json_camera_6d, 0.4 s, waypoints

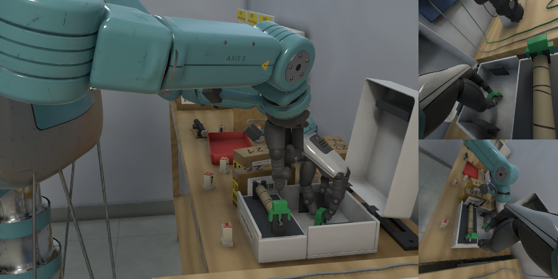R 113 55 724, 2 95 30, 41 -28 87, 12, tips 15 27 124, 16 66 125, 7 43 74. L 201 127 849, 1 96 29, -80 -17 57, 5, tips 15 -32 124, 16 -58 125, 7 -45 63. Base. Camera 422, -2 -95 -30
{"right": {"position": [0.113, 0.055, 0.724], "rotation": [-0.911, -0.110, 0.397, 0.412, -0.282, 0.867], "gripper": 0.012, "thumb": [0.015, 0.027, 0.124], "index": [0.016, 0.066, 0.125], "middle": [0.007, 0.043, 0.074]}, "left": {"position": [0.201, 0.127, 0.849], "rotation": [-0.596, 0.242, -0.766, -0.803, -0.168, 0.572], "gripper": 0.005, "thumb": [0.015, -0.032, 0.124], "index": [0.016, -0.058, 0.125], "middle": [0.007, -0.045, 0.063]}, "base": [0.000, 0.000, 0.000]}

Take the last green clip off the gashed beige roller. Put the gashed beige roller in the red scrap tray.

{"right": {"position": [0.111, 0.054, 0.732], "rotation": [-1.000, 0.020, -0.015, -0.020, -0.305, 0.952], "gripper": 0.012, "thumb": [0.015, 0.027, 0.124], "index": [0.015, 0.066, 0.125], "middle": [0.007, 0.043, 0.074]}, "left": {"position": [0.200, 0.114, 0.845], "rotation": [-0.596, 0.241, -0.766, -0.803, -0.168, 0.572], "gripper": 0.019, "thumb": [0.015, -0.023, 0.124], "index": [0.015, -0.070, 0.125], "middle": [0.007, -0.045, 0.067]}, "base": [0.000, 0.000, 0.000]}
